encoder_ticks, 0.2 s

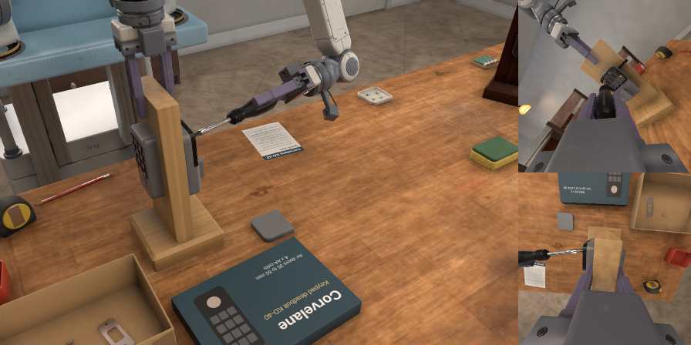R joints -24 30 87 0 62 25, 711 8 285, 1 0 -100, 0 -100 0, 35. L joints 34 63 97 69 98 154, 695 198 226, 20 -98 1, -69 -15 -71, 29. Torso joints 726. Camera 1365 -193 649, -69 41 -60, 52 86 -1
1772,2392,3043,2045,2751,2327,35,2440,2762,3149,2829,3164,3802,29,726

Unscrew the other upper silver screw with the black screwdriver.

1769,2398,3049,2047,2745,2326,25,2441,2762,3147,2826,3161,3365,19,726
